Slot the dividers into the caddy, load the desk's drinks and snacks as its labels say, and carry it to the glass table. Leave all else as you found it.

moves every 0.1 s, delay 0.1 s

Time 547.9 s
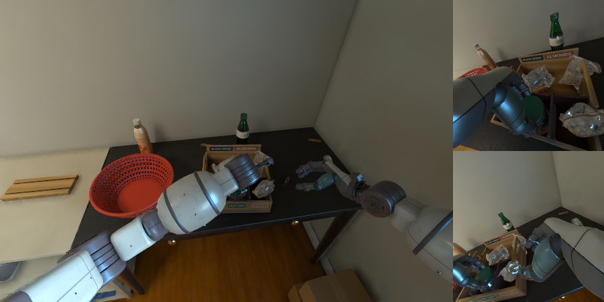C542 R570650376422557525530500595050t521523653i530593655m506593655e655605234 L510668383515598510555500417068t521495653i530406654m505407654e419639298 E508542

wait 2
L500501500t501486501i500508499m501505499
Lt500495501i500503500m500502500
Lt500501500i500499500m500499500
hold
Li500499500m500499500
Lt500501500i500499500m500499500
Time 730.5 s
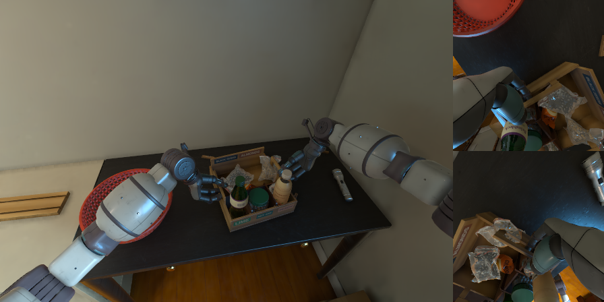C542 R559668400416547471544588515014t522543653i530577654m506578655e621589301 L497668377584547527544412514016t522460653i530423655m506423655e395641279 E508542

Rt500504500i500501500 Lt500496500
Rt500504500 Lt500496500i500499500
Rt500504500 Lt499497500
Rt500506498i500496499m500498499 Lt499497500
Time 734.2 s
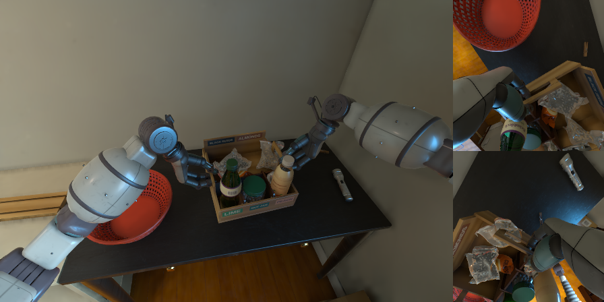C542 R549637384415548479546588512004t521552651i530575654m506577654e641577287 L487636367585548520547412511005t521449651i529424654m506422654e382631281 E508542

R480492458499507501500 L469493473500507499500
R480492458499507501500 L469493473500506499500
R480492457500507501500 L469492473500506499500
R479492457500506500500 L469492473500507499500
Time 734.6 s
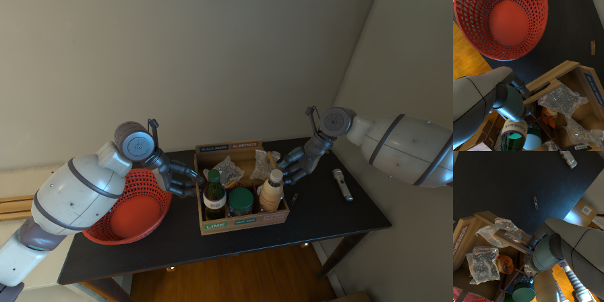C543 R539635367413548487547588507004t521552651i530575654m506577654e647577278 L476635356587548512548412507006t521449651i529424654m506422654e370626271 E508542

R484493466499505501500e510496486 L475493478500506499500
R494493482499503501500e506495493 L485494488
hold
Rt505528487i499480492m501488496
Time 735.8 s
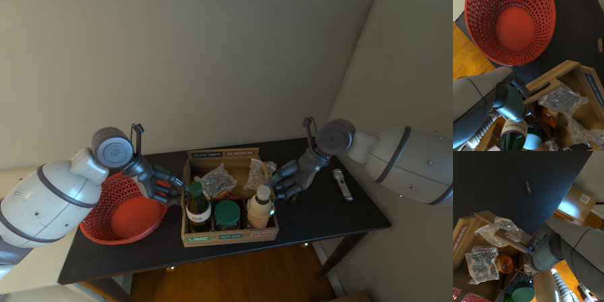C543 R533635356412547492547588504004t521552651i529575654m506578654e650576275 L469635349588548506548412504006t521450651i529424654m506423654e364623266 E508542

hold
L496495499
hold
hold
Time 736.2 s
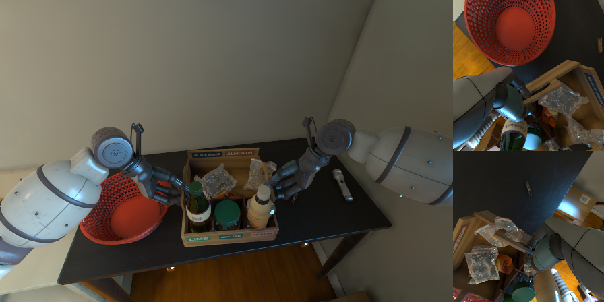C542 R533635356412547492547588504004t521552651i529575654m506578654e650576275 L469635349588548506548412504006t521450651i529424654m506423654e364623266 E508542

hold
hold
hold
hold
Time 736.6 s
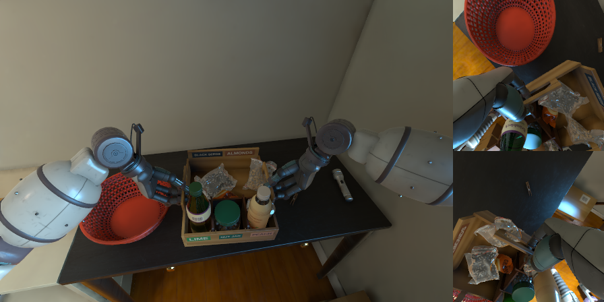C542 R533635356412547492547588505004t521552651i529575654m506578655e650576275 L469635349588548506548412504006t521450651i529424654m506423654e364623266 E508542

hold
hold
hold
hold
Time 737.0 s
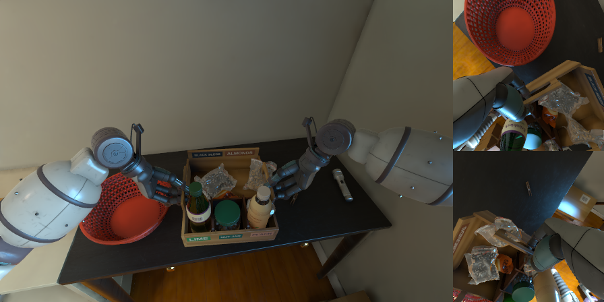C542 R533635356412547492547588504004t521552651i529575654m506578655e650576275 L469635349588548506548412504006t521450651i529424654m506423654e364623266 E508542

hold
hold
hold
hold
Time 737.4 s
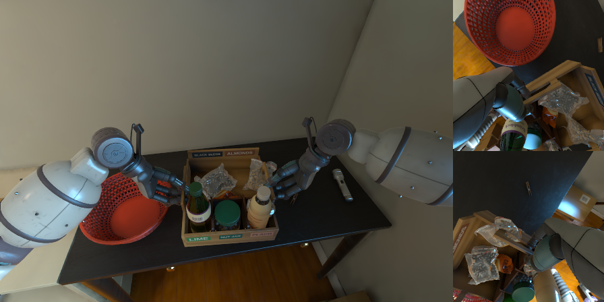C542 R533635356412547492547588504004t521552651i529575654m506578655e650576275 L469635349588548506548412504006t521450651i529424654m506423654e364623266 E508542

hold
Rt505527487i501480492m500487494
hold
hold
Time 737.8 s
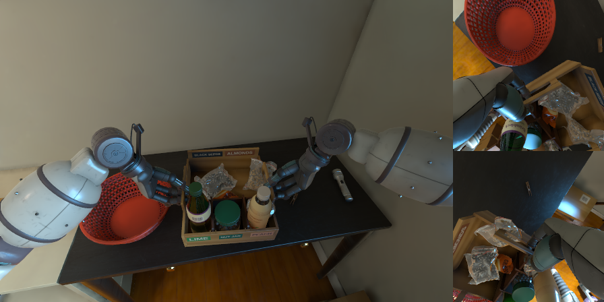C542 R533635356412547492547588504004t521552651i530575654m506578654e650576275 L469635349588548506548412504006t521450651i529424654m506423654e364623266 E508542

hold
hold
hold
hold
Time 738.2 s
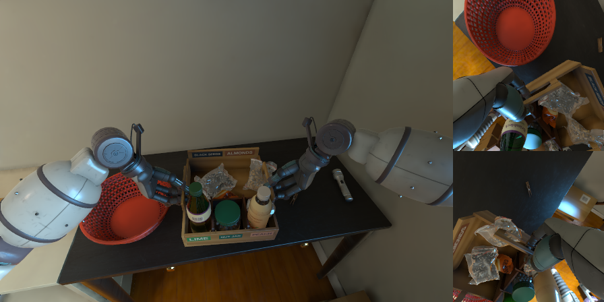C542 R533635356412547492547588505004t521552651i531575654m506578654e650576275 L469635349588548506548412504006t521450651i529424654m506423654e364623266 E508542

hold
hold
hold
hold
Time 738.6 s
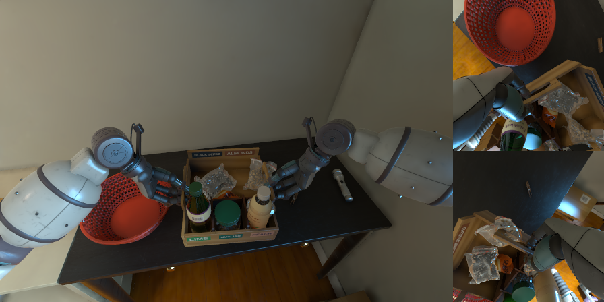C542 R533635356412547492547588505004t521552651i531575654m506578654e650576275 L469635349588548506548412504006t521450651i529424654m506423654e364623266 E508542

hold
hold
Lt505475489i501521492m500515493
hold
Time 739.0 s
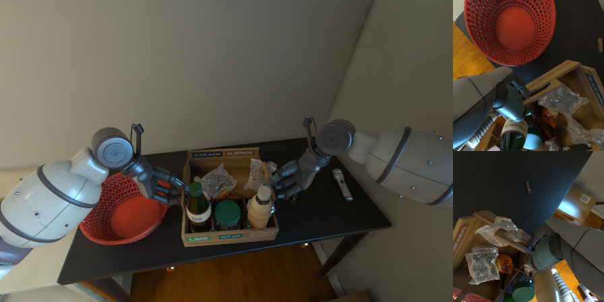C542 R533635356412547492547588504004t521552651i531575654m506578654e650576275 L469635349588548506548412504006t521450651i529424654m506423654e364623266 E508542

hold
hold
hold
hold
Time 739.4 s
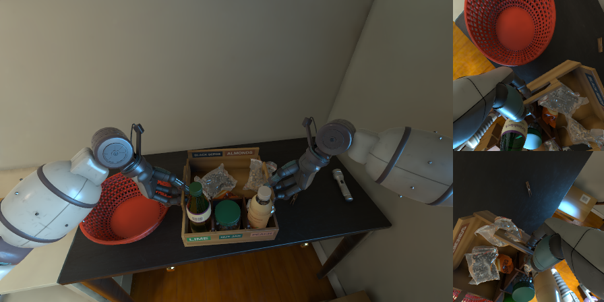C542 R533635356412547492547588504004t521552651i531575654m506578654e650576275 L469635349588548506548412504005t521450651i532425654m505423654e364623266 E508542

hold
hold
hold
E501500
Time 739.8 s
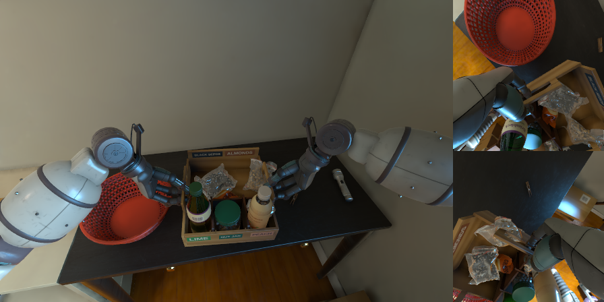C542 R533635356412547492547588504004t521552651i531575654m506578654e650576275 L469635349588548506548412504005t521450651i532425654m505423654e364623266 E508542

E513498
E538494
E571488
Rt506527488 E604483
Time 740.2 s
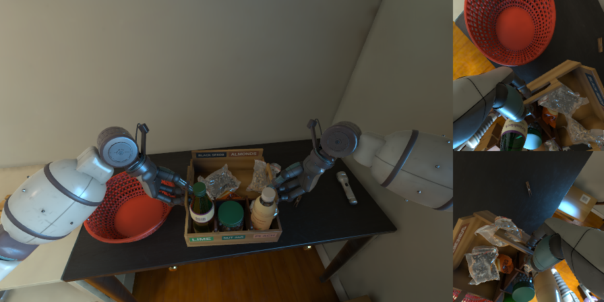C542 R543635353412547498547588501004t521552651i531575654m506578654e653577263 L478635351588548499548412500005t521450651i532425654m505423654e367623276 E512541

E631478
E649475
Lt506476490i498520492 E656474
E651475
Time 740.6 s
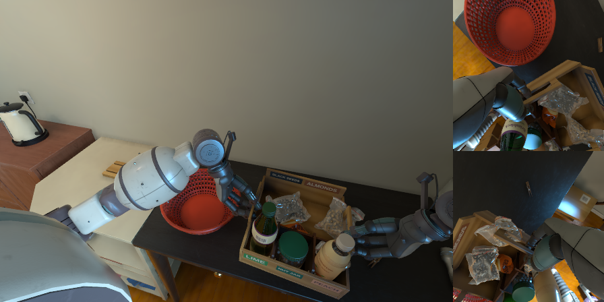C536 R607637306427547549539588474004t521552651i531575654m506578654e645579169 L553637341571548449539412473006t521450651i531425654m505423654e419626344 E548535

E635478
E609482
E574488
hold
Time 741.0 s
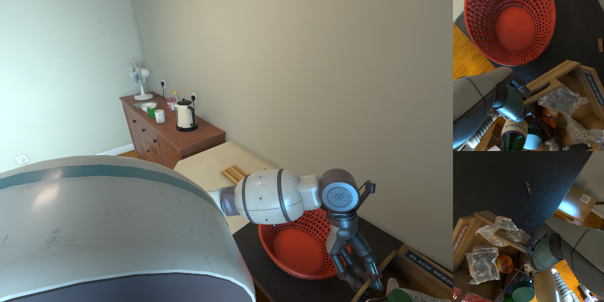C531 R630639249457547577523588459004t521553651i531575654m506578654e603581110 L598639305541548422522412458006t521450652i531425654m505423654e480627368 E575531

hold
hold
hold
hold
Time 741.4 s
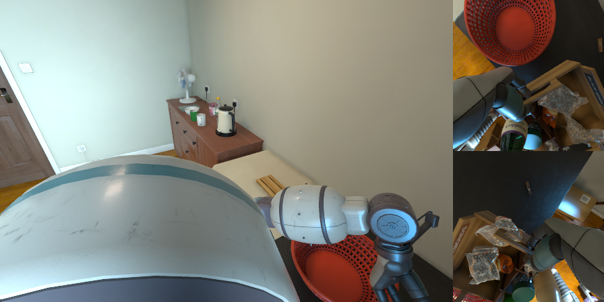C531 R632639237465547581519588457004t521553651i531575654m506578654e592581101 L605639296533548419518412456006t521450652i531425654m505423654e493628370 E580530

hold
hold
R502494496
hold
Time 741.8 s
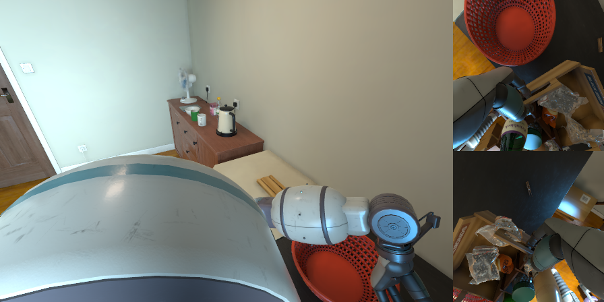C531 R632639237465547581519588457004t521553651i531575654m506578654e591581101 L605639296533548419518412456006t521450652i531425654m505423654e493628370 E580530

hold
hold
hold
hold
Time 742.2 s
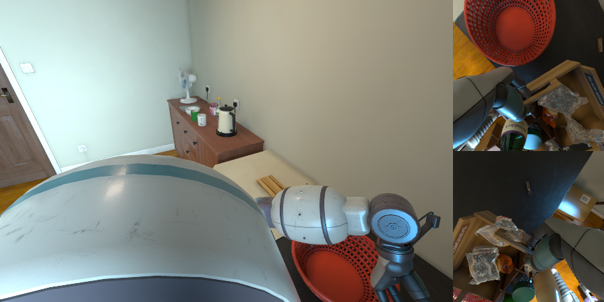C531 R632639237465547581519588457004t522553651i531576654m506578654e592581101 L605639296533548419518412456006t521450652i531425654m505423654e493628370 E580530

hold
hold
hold
hold
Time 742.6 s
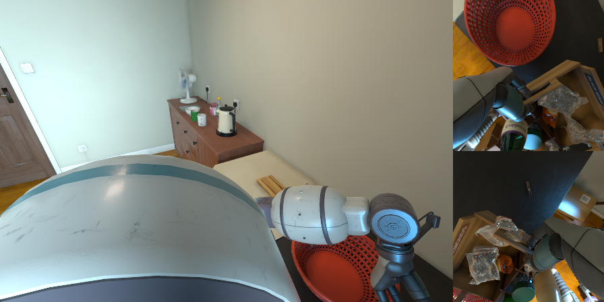C531 R632639237465547581519588457004t522553651i531576654m506578654e591581101 L605639296533548419518412456006t521450652i531425654m505423654e493628369 E580530

hold
hold
hold
hold
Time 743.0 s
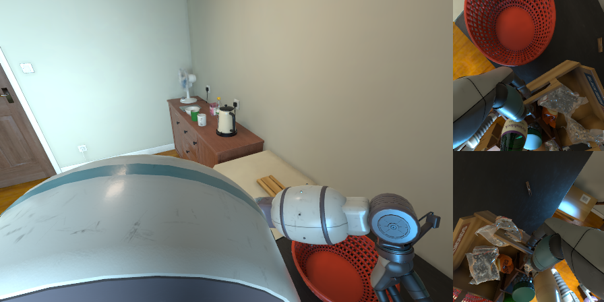C531 R632639237465547581519588457004t522553651i531576654m506578654e592581101 L605639296533548419518412456006t522450652i531425654m505423654e493628370 E580530

hold
hold
hold
Li498521492m502516493
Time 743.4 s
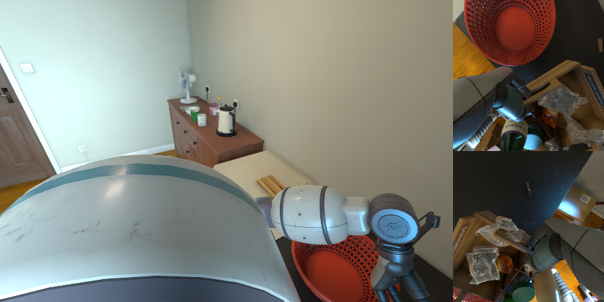C531 R632639237465547581519588457004t522553651i531576654m506578654e592581101 L605639296533548419518412456006t522450652i531425654m505423654e493628370 E580530

hold
hold
hold
hold
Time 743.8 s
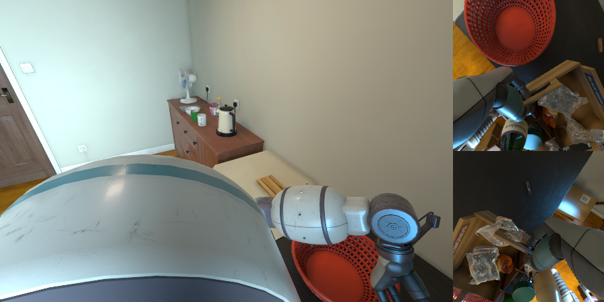C531 R632639237465547581519588457004t522553651i531576654m506578654e592581101 L605639296533548419518412456006t522450652i529425654m506423654e493628370 E580530

hold
hold
hold
hold
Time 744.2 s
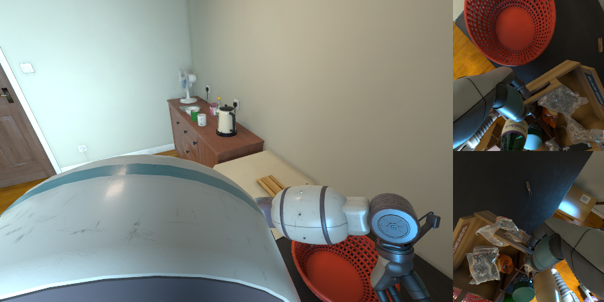C531 R632639237465547581519588457004t522553651i531576654m506578654e592581101 L605639296533548419518412456006t522450652i529425654m506423654e493628370 E580530

hold
Rt507527487i498479491
hold
hold
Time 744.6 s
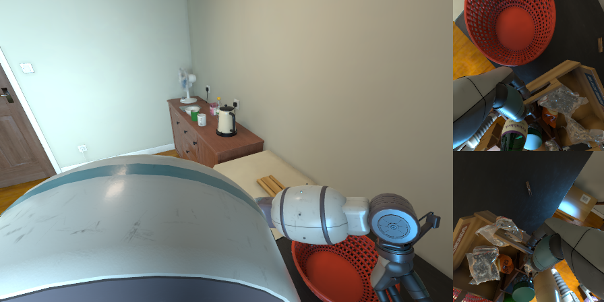C531 R632639237465547581519588457004t522553651i530576654m506578654e591581101 L605639296533548419518412456005t522450652i529425654m506423654e493628370 E580530

hold
hold
hold
hold
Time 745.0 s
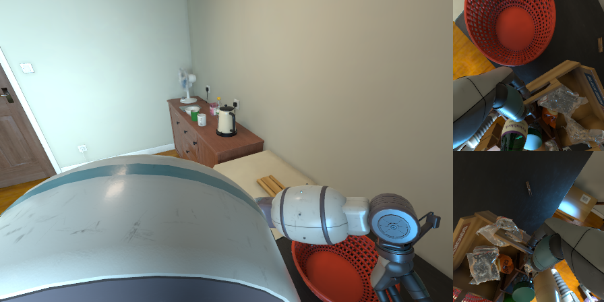C531 R632639237465547581519588457004t522553651i529576654m506578654e592581101 L605639296533548419518412456005t522450652i529425654m506423654e493628370 E580530

hold
hold
hold
hold
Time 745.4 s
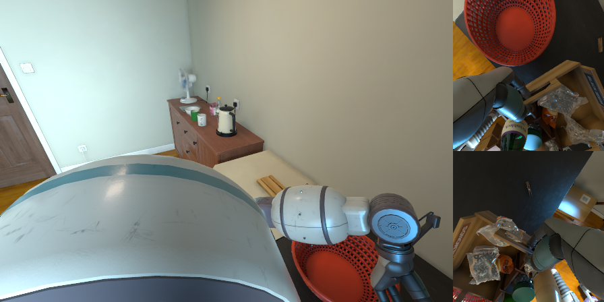C531 R632639237465547581519588457004t522553651i529576654m506578654e592581101 L605639296533548419518412456005t522450652i529425654m506423654e493628370 E580530

hold
Lt505476490i500521491
hold
hold
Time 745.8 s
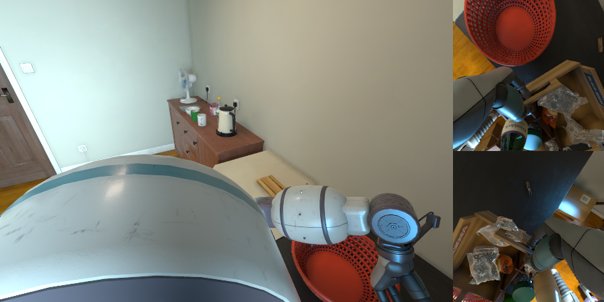C531 R632639237465547581519588457004t522553651i529576654m506578654e592581101 L605639296533548419518412456005t522450652i529425654m506423654e493628370 E580530

hold
hold
hold
hold
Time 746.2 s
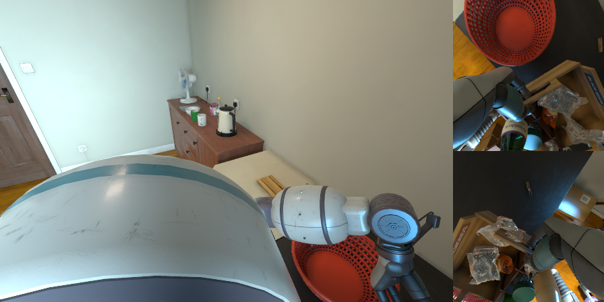C531 R632639237465547581519588457004t522553651i529576654m506578654e592581101 L605639296533548419518412456005t522451652i529425654m507423654e493628370 E580530

hold
Rt506526487
hold
hold
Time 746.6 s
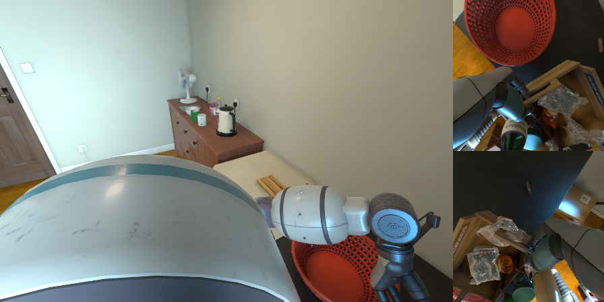C531 R632639237465547581519588457004t521553651i529576654m506578654e592581101 L605639296533548419518412456005t522451652i529425654m507423654e493628370 E580530

hold
hold
hold
hold
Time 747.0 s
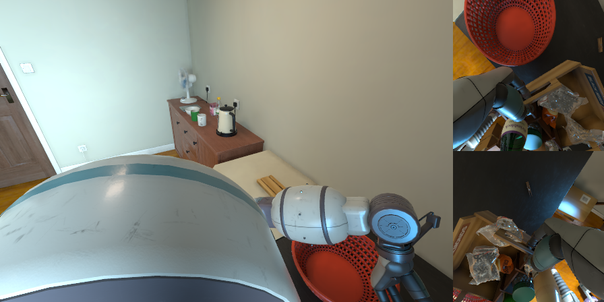C531 R632639237465547581519588457004t521553651i529575654m506578654e592581101 L605639296533548419518412456005t522451652i529425654m507424654e493628370 E580530

hold
hold
hold
hold
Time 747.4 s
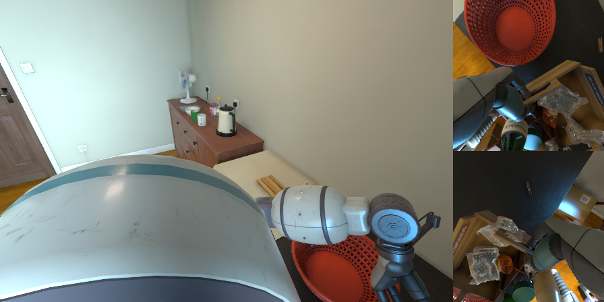C531 R632639237465547581519588457004t521553651i529575654m506578654e592581101 L605639296533548419518412456005t522451652i529425654m507424654e493628370 E580530

hold
hold
hold
hold
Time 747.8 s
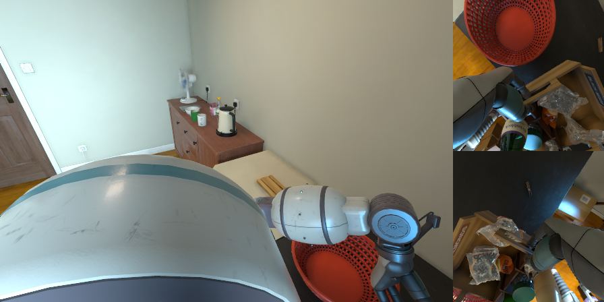C531 R632639237465547581519588457004t521553651i529575654m506578654e592581101 L605639296533548419518412456005t522451652i529425654m507424654e493628370 E580530

hold
hold
hold
hold
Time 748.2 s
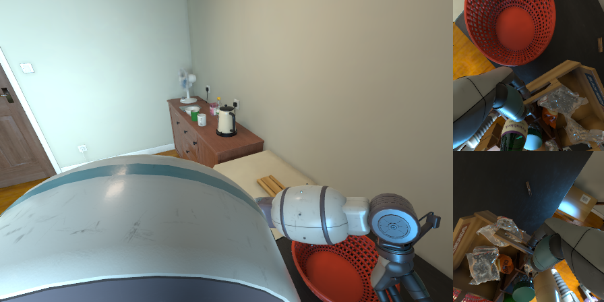C531 R632639237465547581519588457004t521553651i529575654m506578654e592581101 L605639296533548419518412456005t522451652i529425654m507424654e493628370 E580530

Lt504477490m500515492
hold
hold
hold
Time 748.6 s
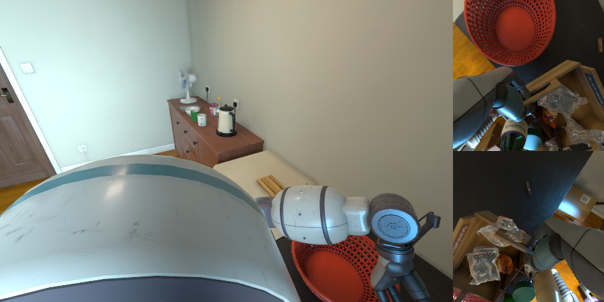C531 R632639237465547581519588457003t521553651i529575654m506578654e592581101 L605639296533548419518412456005t522451652i529425654m506424653e493628370 E580530

hold
hold
hold
hold
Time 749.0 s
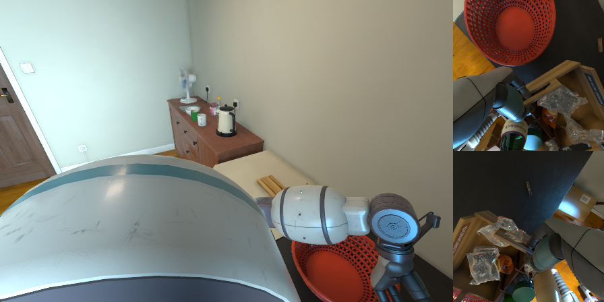C531 R632639237465547581519588457003t521553651i529575654m506578654e592581101 L605639296533548419518412456005t521451652i529426654m506424653e493628370 E580530

hold
hold
hold
hold
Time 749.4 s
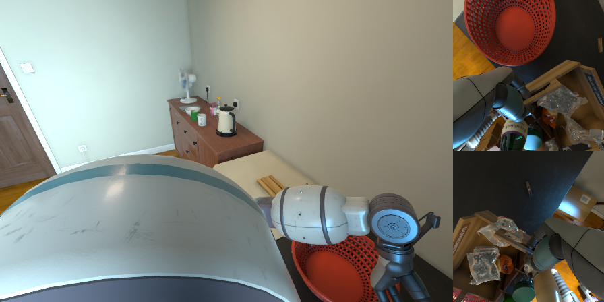C531 R632639237465547581519588457003t521553651i529575654m506578654e592581101 L605639296533548419518412456005t521451652i529426654m506424653e493628370 E580530

hold
hold
hold
hold
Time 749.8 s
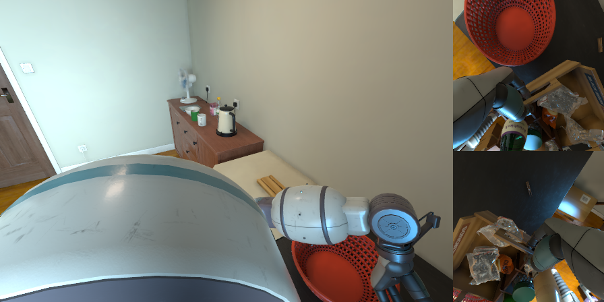C531 R632639237465547581519588457003t521553651i529575654m506578654e592581101 L605639296533548419518412456005t521451652i529426654m506424653e493628370 E580530

hold
hold
hold
Rt505526488
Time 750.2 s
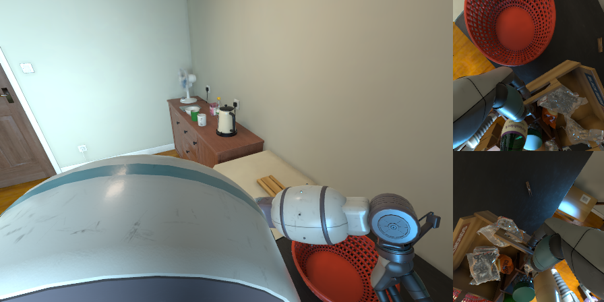C531 R632639237465547581519588457003t521553651i529575654m506578654e592581101 L605639296533548419518412456005t521451652i529426654m506424653e493628370 E580530

hold
hold
hold
E492500
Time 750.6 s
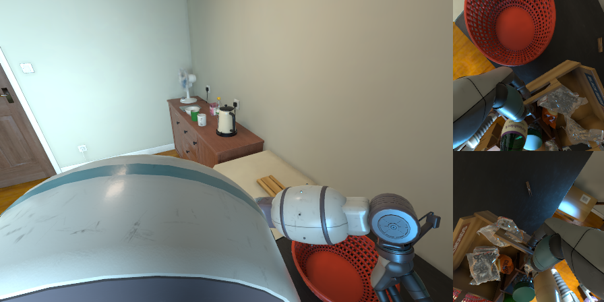C531 R632639237465547581519588457004t521553651i529575654m506578654e592581101 L605639296533548419518412456005t521451652i529426653m506424653e493628370 E580530

E471502
E439505
E405508
E376510
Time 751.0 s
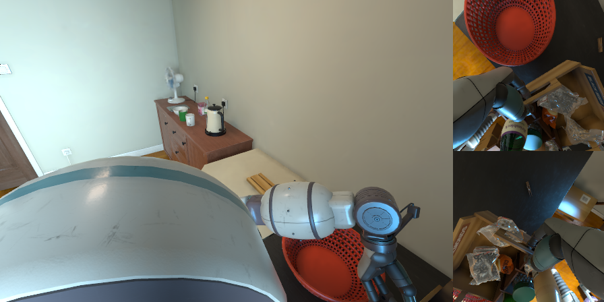C531 R629639255454547575525588460004t521553651i529575654m506578654e608581114 L595639309544548424524412459005t521451652i529426653m506424653e474628367 E572531

E355512
E345513
E346513
E359512
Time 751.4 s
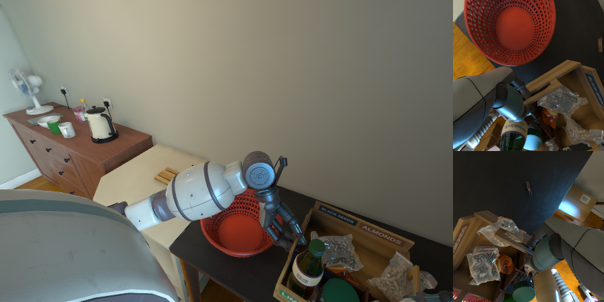C534 R593638322420547537543588480004t521553651i529575654m506578654e653580193 L534638348579548461543412479005t521451652i529426653m506424653e401626329 E538533

E383510
E415507
hold
hold
